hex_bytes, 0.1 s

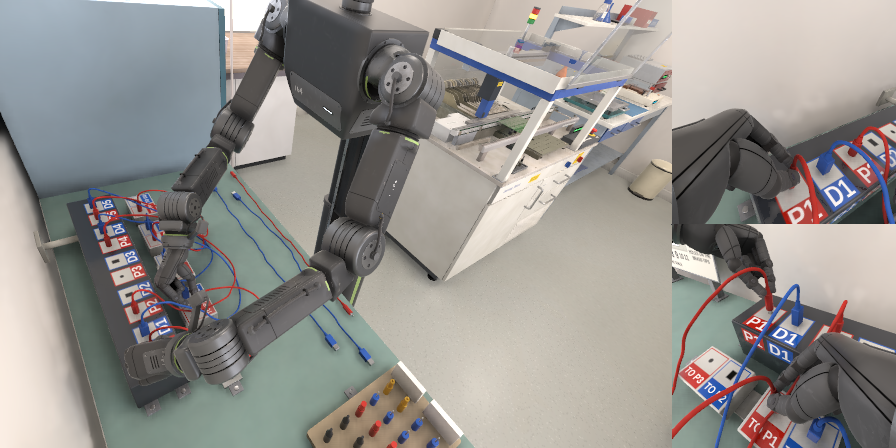R -196 662 465, 57 77 -28, -60 17 -78, 0, tips 13 30 104, 14 45 105, 6 37 54, -8 36 48, -18 35 44. L -219 616 332, -28 75 60, 88 -5 48, 0, tips 12 -31 104, 14 -46 106, 6 -37 53, -9 -36 47, -19 -35 43. Base. Camera 743, 12 64 76, 98 -18 0

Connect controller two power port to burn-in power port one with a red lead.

800800800800800800FFF8008008008057F38008008008007F47FD7F78008008008037F080E800800800FFB8008008007FF80D801800800800800800800800800800800800800
